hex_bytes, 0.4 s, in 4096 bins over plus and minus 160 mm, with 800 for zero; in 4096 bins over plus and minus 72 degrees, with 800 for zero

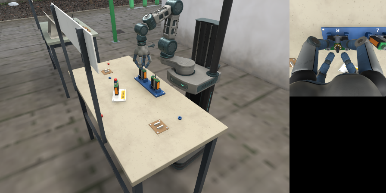R -32 601 1235, 0 100 0, -24 0 -97, 35, tips 0 -27 158, 27 0 157, 0 27 157, -27 0 157. Base. Camera 732, -1 58 81, 100 2 0

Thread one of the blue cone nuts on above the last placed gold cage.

6F380C678800800800C28800800800800800800800800800800800800800800800
